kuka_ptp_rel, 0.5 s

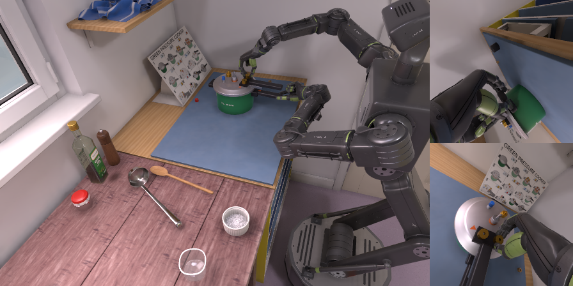R joints 111 51 -109 94 71 -67 61, 586 -293 187, 0 0 -100, 97 -23 0, 16, tips 15 31 124, 23 62 125, 6 63 125, -10 41 57, -22 41 52. L joints 62 -13 -90 95 1 -74 -19, 419 -254 115, 95 2 -30, 7 96 27, 23, tips 15 -27 124, 24 -64 126, 6 -67 125, -10 -43 56, -22 -42 51. Torso joints 445. Base. Camera 230 899 877, 32 -67 -67, -93 -37 -7

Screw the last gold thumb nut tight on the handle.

R: PTP_REL {A1 -2.16, A2 -18.10, A3 -1.89, A4 -17.03, A5 4.80, A6 -30.93, A7 49.08}
R: GRIP(1.5)
R: SET_ring({ring_x 0.2, ring_y 2.0, ring_z -1.1})
L: PTP_REL {A1 -0.11, A2 -0.16, A3 -0.16, A4 -0.20, A5 -0.16, A6 0.02, A7 0.07}
L: GRIP(8.0)
L: SET_thumb({thumb_x -0.2, thumb_y -2.9, thumb_z -2.0})
L: SET_index({index_x -0.3, index_y 1.4, index_z -0.6})
L: SET_middle({middle_x 0.0, middle_y 1.8, middle_z -1.5})
SET_torso({t1 1.2})
